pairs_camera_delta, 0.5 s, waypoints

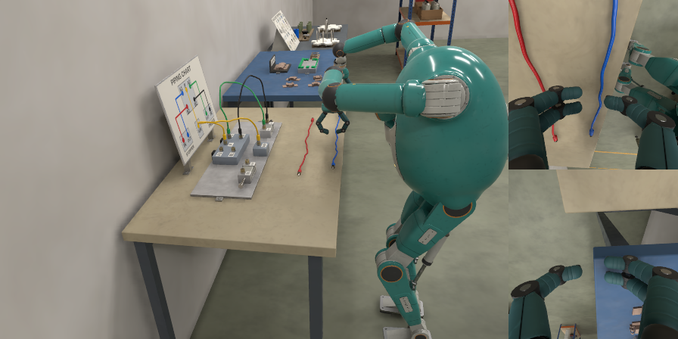R 432 -389 2116, 11 75 65, -98 -4 21, 28, tips 0 -23 129, 12 22 130, -12 22 130. L 319 -145 1692, 3 96 28, 99 2 -17, 28, tips 0 23 130, 12 -22 130, -12 -22 131. Base. Camera 1604, -8 -88 -48

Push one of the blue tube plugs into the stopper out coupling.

R: position x=+0 y=+0 z=-1 grip=-1 thumb thumb_x=+0 thumb_y=+0 thumb_z=+0 index index_x=+0 index_y=+0 index_z=+0 middle middle_x=+0 middle_y=+0 middle_z=+0 | L: position x=+0 y=+0 z=+0 rotation rx=+0.1 ry=-0.1 rz=+0.0 grip=+1 thumb thumb_x=+0 thumb_y=+0 thumb_z=+0 index index_x=+0 index_y=+0 index_z=+0 middle middle_x=+0 middle_y=-1 middle_z=+0 | base forward=-8 left=+82 turn_left=+0.1
